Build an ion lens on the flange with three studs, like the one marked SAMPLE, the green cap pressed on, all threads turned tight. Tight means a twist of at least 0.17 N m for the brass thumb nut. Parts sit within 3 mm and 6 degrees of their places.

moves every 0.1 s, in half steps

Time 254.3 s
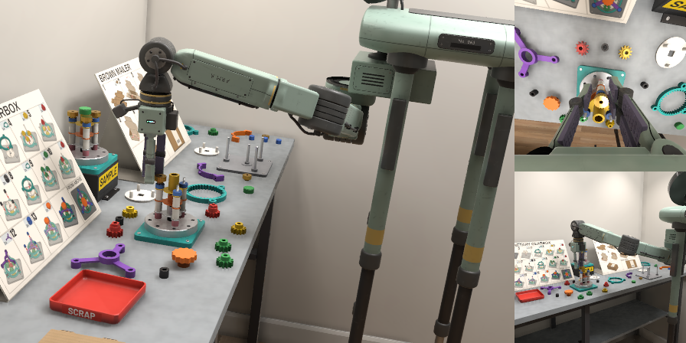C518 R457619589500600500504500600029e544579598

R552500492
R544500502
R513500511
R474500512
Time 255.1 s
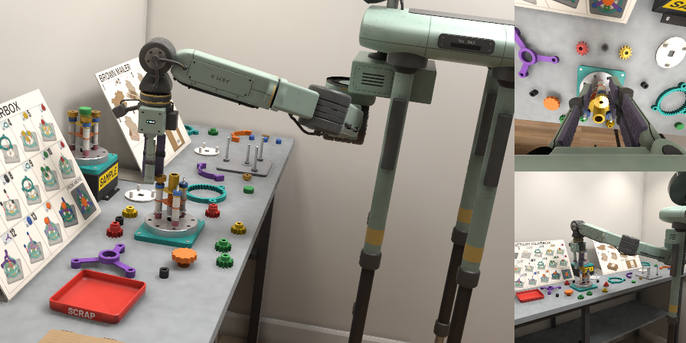C518 R456619589500600500504500600029e544578598

R552500494
R542498503
R513498511
R474500512
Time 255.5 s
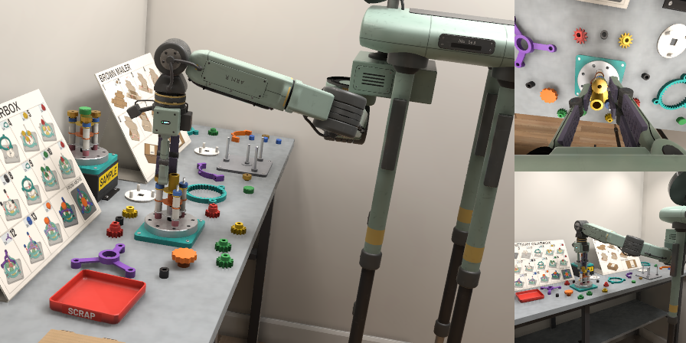C518 R463619590500600500504500600029e551578596

R450502505
R460502497
R489500488
R527498485
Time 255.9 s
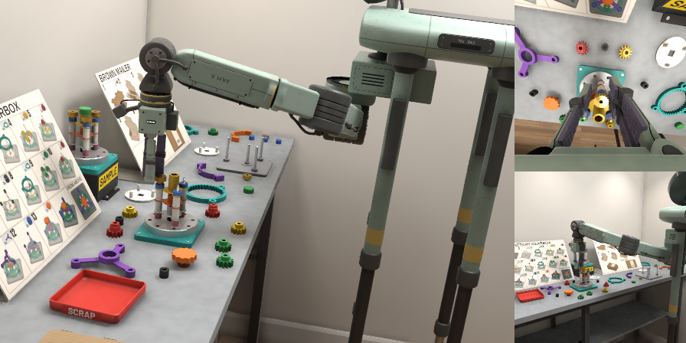C518 R456619589500600500504500600028e544578598

R550500493
R542500503
R513500511
R474500512
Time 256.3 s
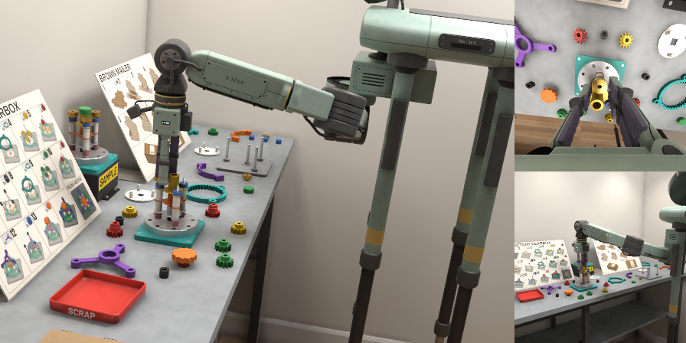C518 R463619590499600500504500600028e551578596

R450500505
R458500497
R489500488
R527498485
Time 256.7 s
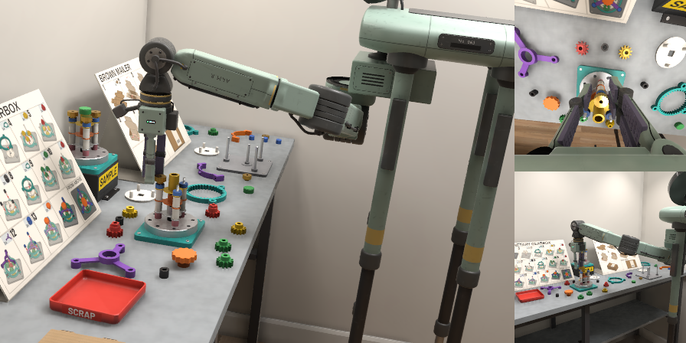C518 R457619589500600500504500600029e544578598

R550500493
R542500503
R513500511
R474500512
